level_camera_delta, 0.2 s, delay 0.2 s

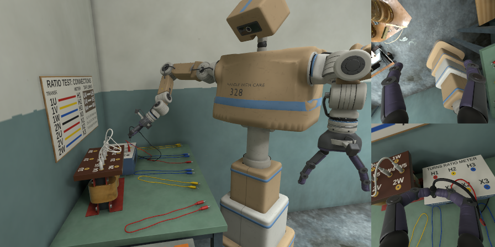R -318 322 1071, -76 63 -15, 0 23 97, 7, tips 0 -12 130, 0 11 131. L 391 295 497, 0 100 0, -96 0 28, 126, tips 0 75 146, 0 -74 147. Base. Camera 531, -1 23 97, 100 3 0

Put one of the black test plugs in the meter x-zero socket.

R484539489525488503493t500516489i500474481 L500500500 B500500500
